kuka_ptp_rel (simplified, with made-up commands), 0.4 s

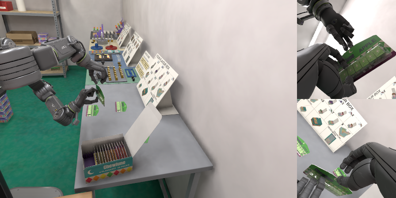R joints 106 3 -96 93 66 -68 73, 501 151 275, 6 4 -100, 91 42 7, 13, tips 13 27 104, 20 52 105, 5 52 105, -8 34 56, -18 33 50. L joints 12 28 -53 109 -100 -81 93, 492 172 196, 90 44 0, 0 0 -100, 8, tips 14 -24 91, 16 -51 92, 6 -38 52, -8 -35 47, -18 -35 42. Torso joints 745. Base. Camera 666 -661 643, 8 87 -49, 100 -5 6

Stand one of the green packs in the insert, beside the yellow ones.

R: PTP_REL {A1 -3.13, A2 2.08, A3 -0.65, A4 1.45, A5 -2.46, A6 3.82, A7 -0.47}
R: GRIP(13.4)
L: PTP_REL {A1 -0.04, A2 0.07, A3 0.00, A4 0.06, A5 0.00, A6 -0.04, A7 0.03}
L: GRIP(0.0)
